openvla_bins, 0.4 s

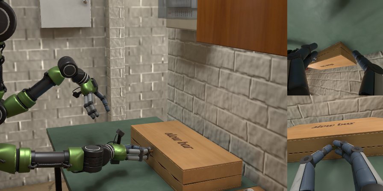R 11 206 1383, 92 6 38, 36 21 -91, 3, tips 0 -16 144, 12 3 146, -12 5 145. L -182 68 1611, 45 89 0, 41 -20 89, 89, tips 0 54 145, 12 -52 147, -12 -53 147. Base. Camera 586, 0 -97 -23

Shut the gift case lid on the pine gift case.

128 129 128 128 128 128 0 128 128 128 128 128 128 128 128 128 128 128 128 128 128 128 182 128 128 128 128 128 128 128 128 128 128 128 128
